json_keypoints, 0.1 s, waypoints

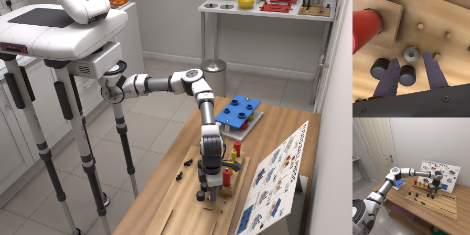R 763 -270 45, 0 0 -100, 52 -86 0, 37. Base. Camera 1005 -1051 967, -34 74 -58, 92 38 -6
{"arm": {"points": [763.6, -269.8, 164.9, 748.4, -245.1, 45.0, 778.1, -294.3, 44.8]}, "base": [0.0, 0.0, 0.000]}

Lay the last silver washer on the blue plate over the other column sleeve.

{"arm": {"points": [761.8, -269.4, 164.1, 747.9, -244.9, 44.0, 777.6, -294.1, 44.3]}, "base": [-0.4, -0.3, 0.000]}
